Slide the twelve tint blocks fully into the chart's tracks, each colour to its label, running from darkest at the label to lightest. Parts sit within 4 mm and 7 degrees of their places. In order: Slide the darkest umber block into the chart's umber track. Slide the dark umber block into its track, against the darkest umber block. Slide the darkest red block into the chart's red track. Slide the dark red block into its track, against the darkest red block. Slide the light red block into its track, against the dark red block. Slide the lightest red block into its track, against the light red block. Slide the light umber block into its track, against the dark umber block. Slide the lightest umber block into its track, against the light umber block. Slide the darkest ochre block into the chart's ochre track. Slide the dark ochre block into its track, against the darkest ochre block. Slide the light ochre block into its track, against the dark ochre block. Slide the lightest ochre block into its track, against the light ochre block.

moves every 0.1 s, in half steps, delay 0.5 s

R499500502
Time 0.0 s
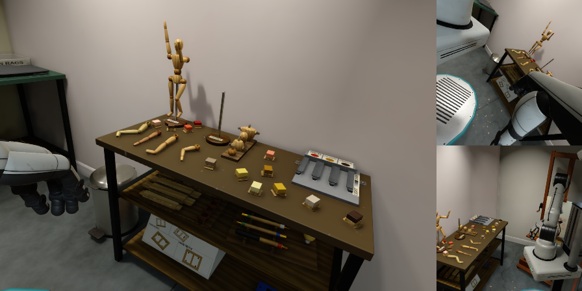C525 R434568314499600500497500600136t521485675i530648677m506649678r482650673l460647646e384426318

hold
Ri501500500m501500500r500485502l500497502
Ri503500500m502500500r501441491l502469509
Rm503500500r502416458l509424494
Ri503501500r503429424l511413455
Rr501467433l506445432
Rr501494464l502484451
Rl501501481
Ri500499500r501500498l501501494
R505492504500502500500t500506502i500494501m500494500r501500499l501501495
R514484507500504500500t500511502i500489501m500488500l500501496
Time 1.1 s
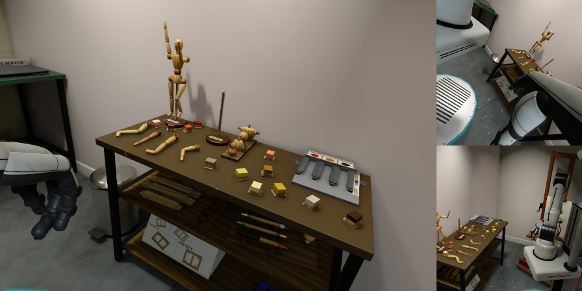C525 R435568314499600500497500600136t521485675i533649677m508649678r484563631l468571639e384426318

R531470513500508500500t500511501i500493499m500488500
R549452522500512500500t500511500i500496498m500488500
R565440527500516500500t500509499i500494498m500488500
R570436529500518500500t500511500i500489500m500488500
R572434530501518498500t500512500i500488500m500488500
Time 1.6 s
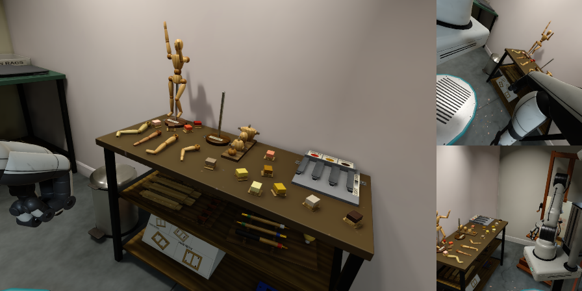C525 R435568314499600500498500600136t521485675i534642679m509648678r486557594l470555586e384426318

R573432533501520498500t500512500i500487500m500488500
R573434533501520498500t500511500i500488500m500488500
R573436533503520499500t500510500i500488500m500488500
R575436534503520499500t500510500i500488500m500488500
R573438533501522498500t500509500i500489500m500495500
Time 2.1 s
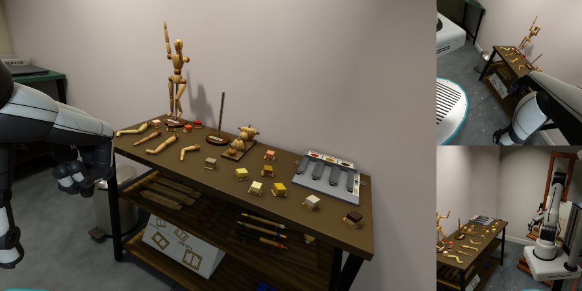C525 R449555319499600499509501600103t522503677i533629678m509627678r486557594l470555585e382425323

R573438533501524498500t500509500i500495500m500495500
R574436536502524496500t500499500i500499500m500499500
R573440537502524496500t500504499i500497499m500494499r500500498l501500498
R575440538501524498500t500501500i500498500m500498500r500500499l501500500
R575442538499526497500t500504500m500499500
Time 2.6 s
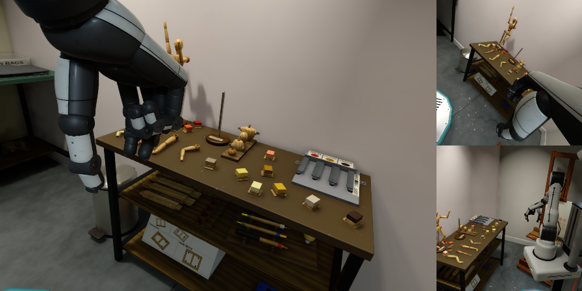C525 R470537327498600500528501596067t522520677i533610678m509608678r486557594l470555585e382424327

R577442539499528497500t500510499i500496500m500496499r500501498l500501498
R576444541501528498500t500501500i500499500m500499500r500500501l499500500
R577448544502530496500t500506499i500497499m500497499r500500499l500500499
R572454544500532496500t500497501i500502500m500503501r500500502l500499501
R568456544499530497500l501500501
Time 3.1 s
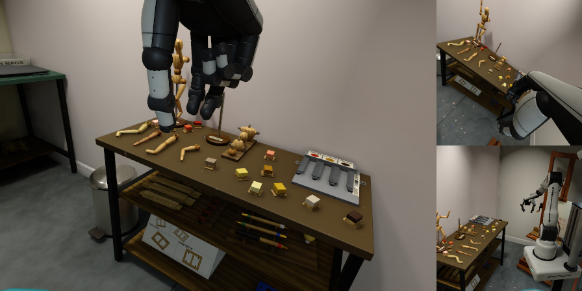C525 R491521337499600500549501587052t522528676i533602678m509602677r486557593l470555584e385425329

R552466534499524497500i500503501
R535478524500518496500
R516490512500510496500
hold
R498500499
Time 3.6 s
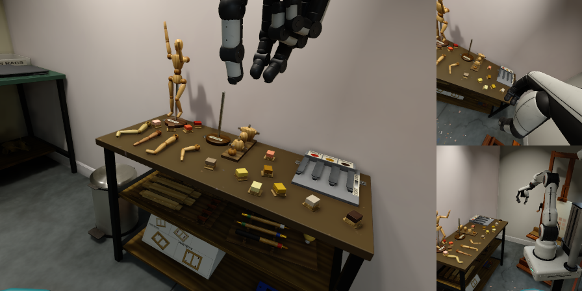C525 R512507347499600500571501570044t522534676i533599677m509600677r486557593l470555584e392427333

hold
hold
hold
hold
R496498500
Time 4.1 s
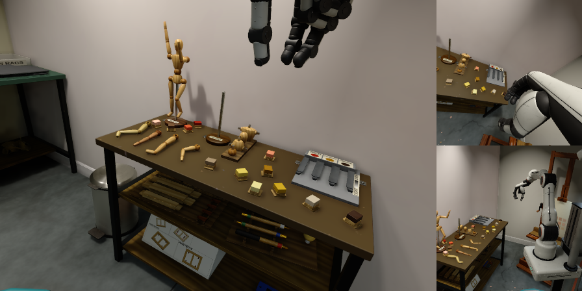C525 R521502353500600500580500560050t522531677i534603678m509602678r486557594l470555585e395429335

hold
hold
R497498501
B502497500
B506488500
B511477500
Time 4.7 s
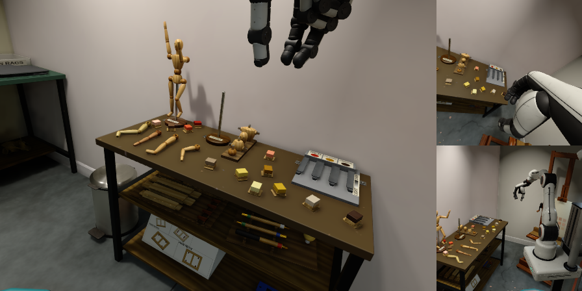C525 R521502353500600500580500560050t522531677i534603678m509602678r486557594l470555585e395429335

B516465500
B521456500
B524450500
B526445500
B527443500
B527444500
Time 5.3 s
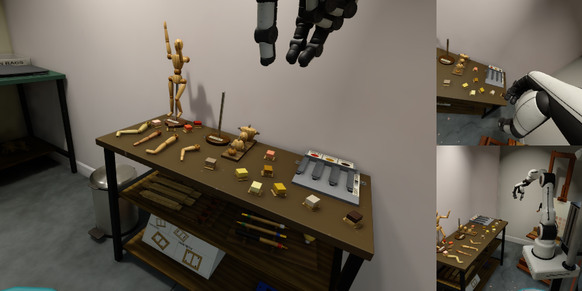C525 R525501355501600500580499560050t522531677i533603678m509602678r486557594l470555585e399429338

B526446500
B523452501
B519460501
B514469500
B509480500
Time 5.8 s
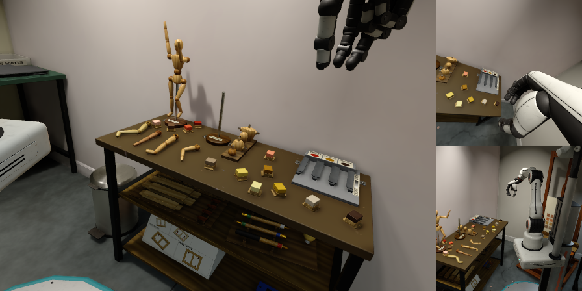C525 R553502369500600500580500560050t522531677i533603678m509602678r486557594l470555585e426429351

B504491500
hold
hold
hold
hold
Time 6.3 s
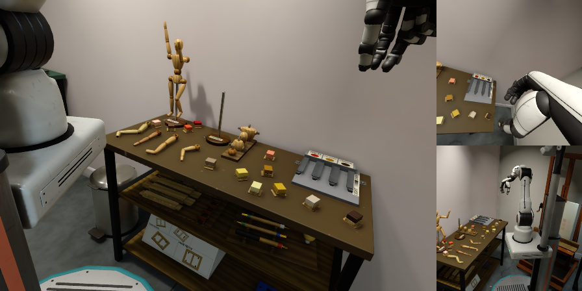C525 R577502382500600500580500560050t522531677i533603678m509603678r486557594l470556585e450429364

hold
hold
hold
hold
hold
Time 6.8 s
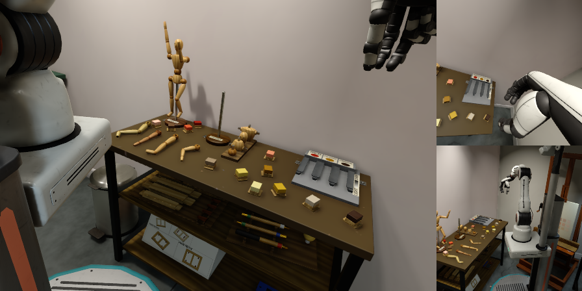C525 R579502382500600500580500560050t522531677i533603678m509603678r486557594l470556585e452429365

hold
R497500501
R497508501e502510501
R497516501e502520501
R497526501e502530501
R497534501e502536501
R497542501e502542501
R497548501e502544501
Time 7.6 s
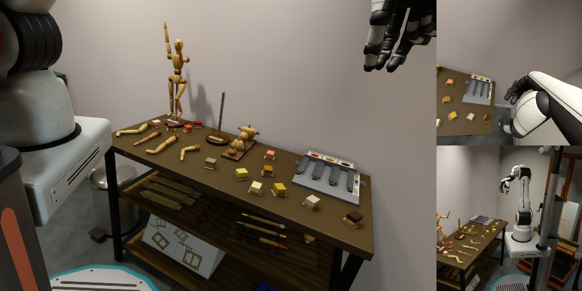C525 R579502382500600500580500560050t522531677i533603678m509603678r486557594l470556585e452429365

R497548501e502544501
R497546501e502544501
R497542501e502544501
R499540502e502544501
R499540502e502544501
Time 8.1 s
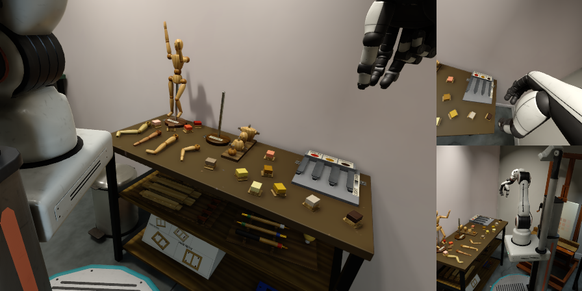C525 R579512382500600500580500560050t522531677i533603678m509603678r486557594l470556585e452437365

R497542501e502542501
R497540501e500540500
R497540501e500542500
R497538501e500542500
R497540501e500542500
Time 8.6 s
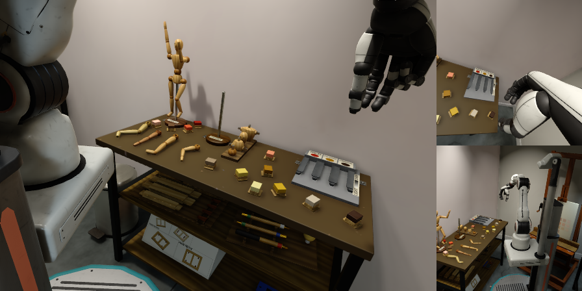C525 R579524383500600500580500560050t522531677i533603678m509603678r486557594l470556585e452449365

R497538501e502542501
R497540501e502542501
R500540500e502542501
R500542500e503542499
R497536501e500540500
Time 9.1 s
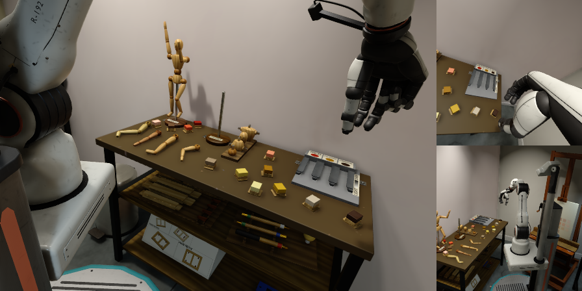C525 R579536383500600500580500560050t522531677i533603678m509603678r486557594l470556585e452460365

R497538501e500540500
R497538501e500542500
R497542501e502542501
R497538501e500542500
R497538501e500542500
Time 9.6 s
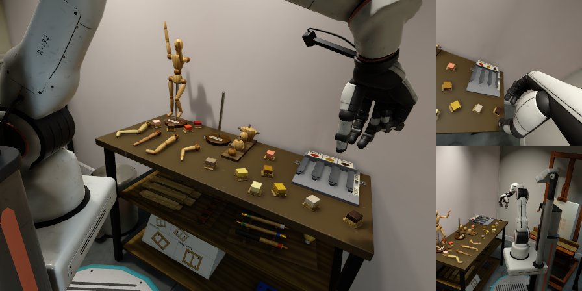C525 R579547382500600500580500560050t522531677i533603678m509603678r486557594l470556585e453471365

R499538502e502542501
R499532502e502540501
R497524501e500538500
R498514499e500526500
hold
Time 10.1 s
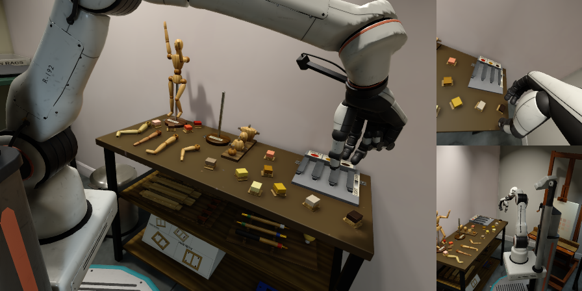C525 R579558382500600500580500560050t522531677i533603678m509603678r486557594l470556585e452482365

hold
R497500501
hold
hold
R500500500504502497500
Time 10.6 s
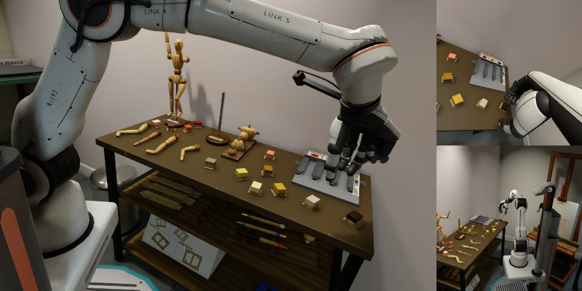C525 R579565382500600500580500560050t522531677i533603678m509603678r486557594l470556585e452492365

R500502500507506495500
R503504499511514490500
R506506501516520485500
R509508500518524482500
R509510500519526480500
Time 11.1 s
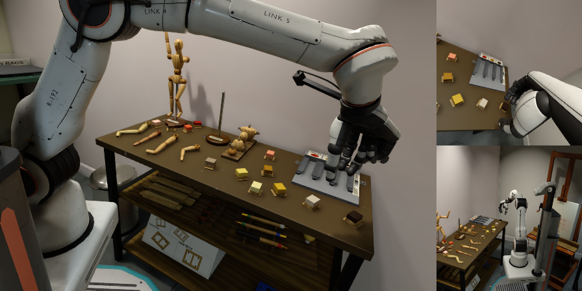C525 R579565383500600500580499560050t522531677i533603678m509603678r486557594l470556585e452492365

R509512500516530481500
R509514500511532481500
R510514503509532482500
R511514505506534483500
R514516507502536486500
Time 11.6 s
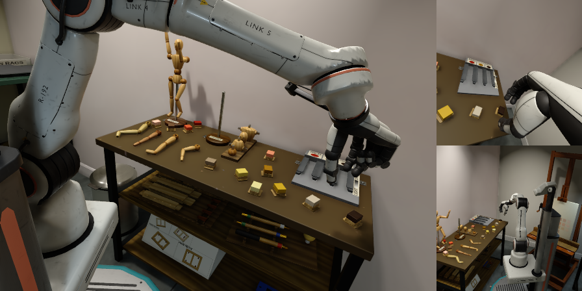C525 R582567383514598512587482545050t522531677i533603678m509603678r486557594l470556585e446489364

R514516509499536488500
R515518510497536492500
R517518511495536496500
R519518511494538499500
R518518513493538501500
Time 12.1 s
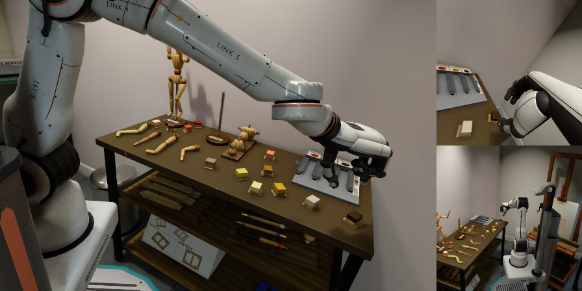C525 R586571383534593514592464515050t522531677i533603678m509603678r486557594l470556585e439486366

R518518513494536504500
R519518511495536506500
R520520510496536509500
R520520510499534511500
R520520510501532512500
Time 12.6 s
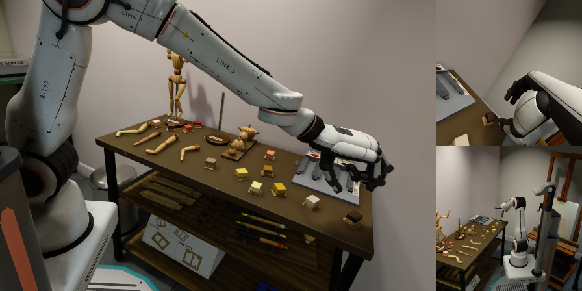C525 R591575384540591499590460484050t522531677i533603678m509603678r486557594l470556585e441487371

R521520508504532511500
R522520506506532512500
R519520502508532515500
R517520502511530514500
R517522502514530513500
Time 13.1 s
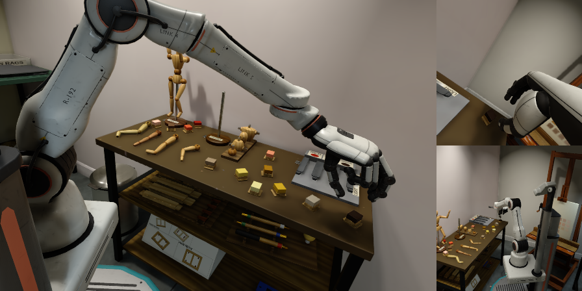C525 R596581385530594485583466455050t522531677i533603678m509603678r486557594l470556585e453493379

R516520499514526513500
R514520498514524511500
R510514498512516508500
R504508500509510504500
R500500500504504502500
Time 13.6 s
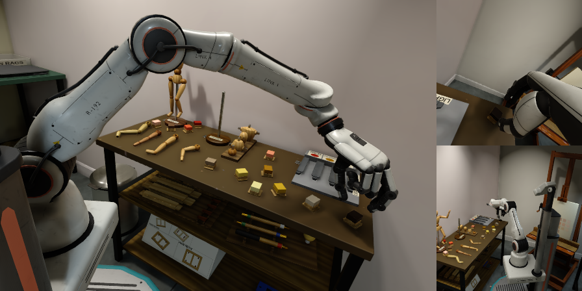C525 R601588386513598486569481430050t522531677i533603678m509603678r486557594l470556585e468505385

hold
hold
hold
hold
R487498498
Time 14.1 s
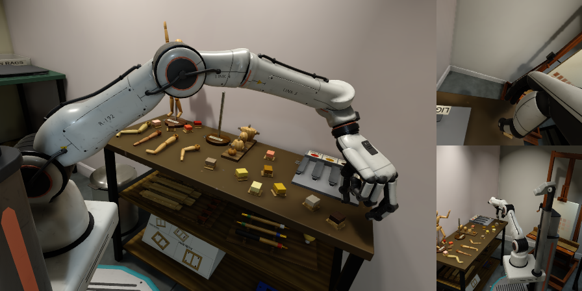C525 R603592387503600496557495418050t522531677i533603678m509603678r486557594l470556585e478517386

R474498494
R454498489500498500500
R443498488500496500500
R450496489
R470496494
R484500497
hold
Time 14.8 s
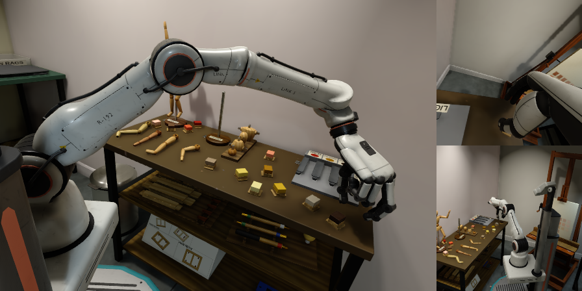C525 R601592386503600495557494418050t522531677i533603678m509603678r486557594l470556585e477514386

hold
hold
hold
R496506498t500507500i500494500m500495500
R495518497
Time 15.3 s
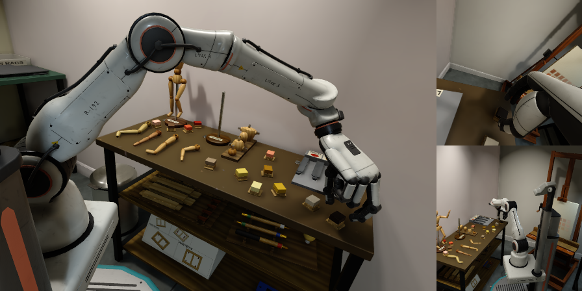C525 R591592384504600496559494419050t522531677i533603678m509603678r486557594l470556585e468505384

R495526497i500494500m500495500
R496528498t500505500i500494500m500495500
R498520499t500504500i500494500m500495500
R498512499t499505500i500494500m500495500
R497504501t499505500i500494500m500495500
Rt500505500i500494500m500495500
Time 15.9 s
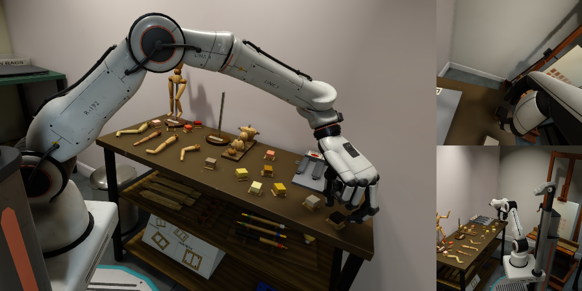C525 R590594384503600496558495419041t522536677i533598678m508599678r486557594l470556585e468505384

Rt500501500i500498500m500495500
R500498500t501505499i500496499m500498499
Rt501514496i499493498m500495498r500500497l500500497
Rt502523493i498489496m500492496r500500496l501500496
R498496499t502524492i498488496m500490496r500500496
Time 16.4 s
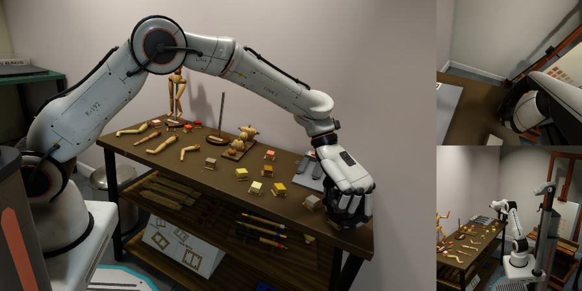C525 R590599383503600496558495419027t521542677i534590679m508592678r486557594l470556585e469506384

R498492499t502524493i498487496m500489496r500500496l501501496
R497482501r499500496
R500470504r499500496l501501497
R509452522500492500500r500501496l500501497
R520444545502484501500
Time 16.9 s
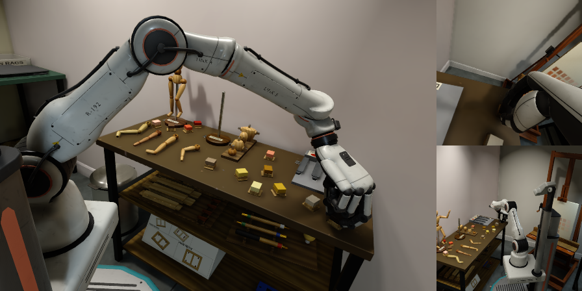C525 R590599383503600496558495419022t521544677i534588679m509589678r486557591l470556582e469506384

R534456572500474500500t503523493r500501496l500501497
R542482587500468500500
R546498598500464500500r499501497l500501497
R547500596501464498500
R541512589501468498500r500502498l500501498
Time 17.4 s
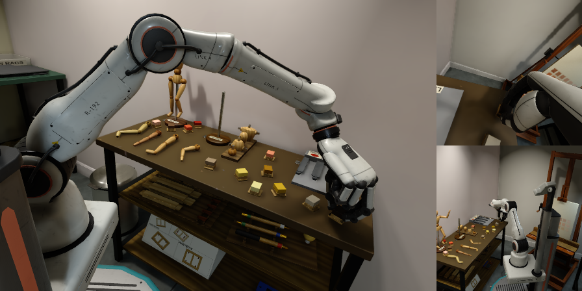C525 R591593385503600496560495420022t521545677i534587678m509589678r486557586l470557577e468505384

R537526576502472496500
R523532544504482497500
R508528520504492497500r499502499
R501516503
hold
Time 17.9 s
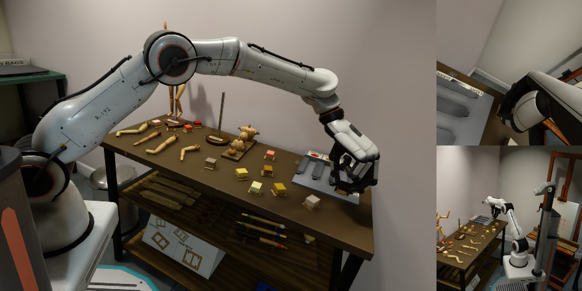C525 R602588408503600496580495441022t521545677i534587678m509589678r486559581l469559573e474513391

hold
R498500499
hold
hold
hold
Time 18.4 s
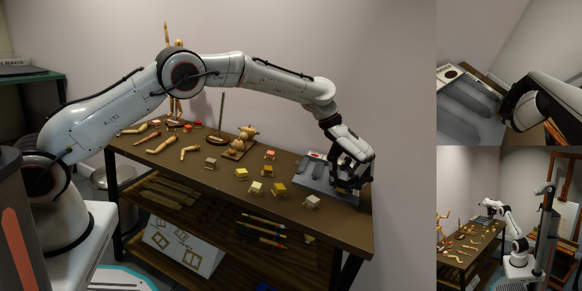C525 R608595419504600497588495452022t521545677i534587678m509589678r486561580l469559572e478519394

R501504498500502500500
R504508502500504500500
R508512511500506500500
R512508521500506500500
R514504527
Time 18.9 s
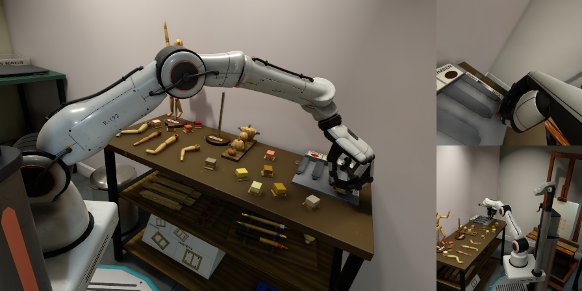C525 R608595419504600498588495452022t521545677i534587678m509589678r485561580l469559572e478519394

R515502529
R512502530
R511502528
R508502520
R505502513
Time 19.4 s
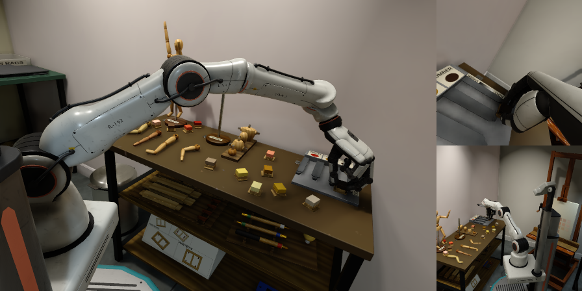C525 R610597422504600498586495448022t521545677i534587678m509589678r485561580l469559572e481524396

hold
hold
hold
Rt502512497i499494498m499495498
R497500501t501500500i500499500m500499500
